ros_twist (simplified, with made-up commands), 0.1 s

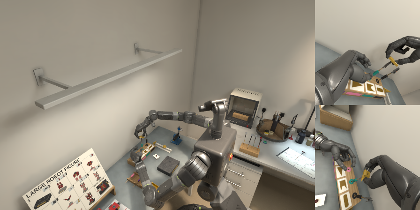R 618 -42 941, 3 1 -100, 68 73 3, 18, tips 13 32 123, 24 65 125, 5 66 124, -10 43 56, -22 42 51. L 593 20 864, 27 -95 -16, -96 -27 -2, 22, tips 15 -29 125, 24 -66 126, 7 -65 126, -10 -40 66, -21 -39 60. Base. Camera -230 941 1961, 50 -72 -48, -82 -57 0

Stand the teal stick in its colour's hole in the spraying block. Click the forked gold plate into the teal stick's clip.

right_twist: {linear: {x: 0.010, y: 0.007, z: 0.067}, angular: {x: 0.00, y: 0.00, z: 0.00}}
right_gripper: {position: 0.003}
right_thumb: {thumb_x: 0.000, thumb_y: 0.000, thumb_z: 0.000}
right_index: {index_x: 0.000, index_y: 0.000, index_z: 0.000}
right_middle: {middle_x: 0.000, middle_y: 0.000, middle_z: 0.000}
right_ring: {ring_x: 0.000, ring_y: 0.000, ring_z: 0.000}
right_little: {little_x: 0.000, little_y: 0.000, little_z: 0.000}
left_twist: {linear: {x: 0.002, y: -0.003, z: -0.001}, angular: {x: 0.00, y: 0.00, z: 0.00}}
left_gripper: {position: 0.022}
left_thumb: {thumb_x: 0.000, thumb_y: 0.000, thumb_z: 0.000}
left_index: {index_x: 0.000, index_y: 0.000, index_z: 0.000}
left_middle: {middle_x: 0.000, middle_y: 0.000, middle_z: 0.000}
left_ring: {ring_x: 0.000, ring_y: 0.000, ring_z: 0.000}
left_little: {little_x: 0.000, little_y: 0.000, little_z: 0.000}
cmd_vel: {linear: {x: 0.000, y: 0.000}, angular: {z: 0.00}}
